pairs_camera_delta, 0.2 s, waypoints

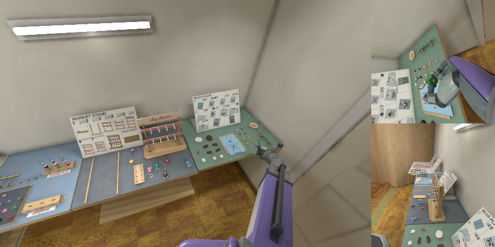R 472 139 968, -44 -48 76, 67 38 63, 8, tips 18 27 104, 18 67 105, 6 33 78, -8 29 70, -18 31 63. Base. Camera 877, 0 -74 -67

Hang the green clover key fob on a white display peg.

position x=-1 y=+0 z=-1 rotation rx=+0.0 ry=+0.1 rz=-0.1 grip=-2 thumb thumb_x=+0 thumb_y=+1 thumb_z=-1 index index_x=+0 index_y=-2 index_z=-1 middle middle_x=+0 middle_y=+0 middle_z=+0 ring ring_x=+0 ring_y=+0 ring_z=-1 little little_x=+1 little_y=+0 little_z=+1 | base forward=-2 left=+23 turn_left=+0.0
